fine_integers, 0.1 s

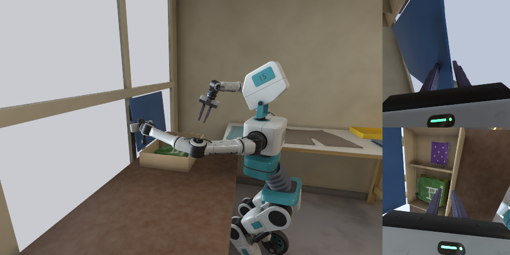R 471 34 286, 32 10 -94, -90 -27 -34, 29. L 780 376 300, 88 -47 -6, 47 88 -6, 40. Base. Camera -213 1297 631, 50 -82 -27, -85 -52 0
47118,3448,28580,-22884,16964,-2950,2875,77986,37566,29956,3509,16093,-4242,3965,0,0,0

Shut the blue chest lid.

47137,3457,28586,-22887,16964,-2951,2875,77117,37410,30060,3937,16000,-4153,3965,0,7,2
